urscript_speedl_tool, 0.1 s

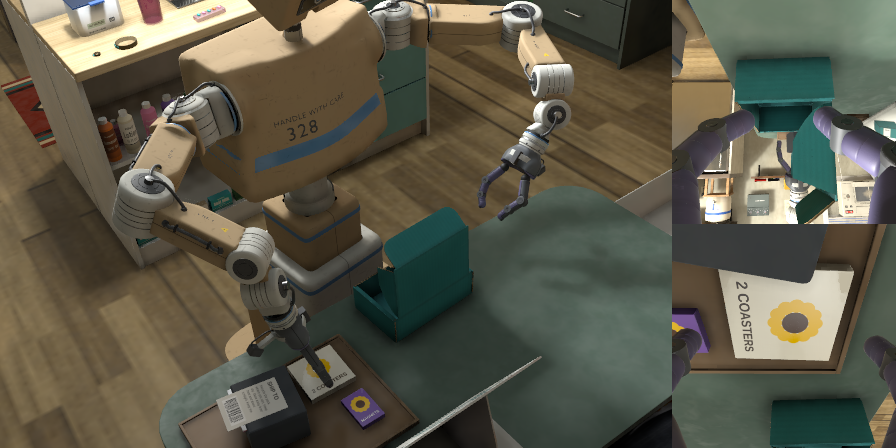R -152 1125 958, 22 96 14, -52 -1 86, 111, tips 0 -64 146, 0 63 147. L 249 1066 1306, -57 70 -43, 60 0 -80, 39, tips 0 28 146, 0 -28 147. Base. Camera 1196, -6 64 77, 100 9 0

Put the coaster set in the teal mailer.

speedl(in_tool([0.000, 0.000, 0.000, 0.00, 0.00, 0.00]), a=5) # right
rq_move(30) # right
set_thumb([0.000, 0.000, 0.000]) # right
set_index([0.000, 0.000, 0.000]) # right
speedl(in_tool([0.000, 0.000, 0.000, 0.00, 0.00, 0.00]), a=5) # left
rq_move(175) # left
set_thumb([0.000, 0.000, 0.000]) # left
set_index([0.000, 0.000, 0.000]) # left
set_base([0.000, 0.000, 0.00])
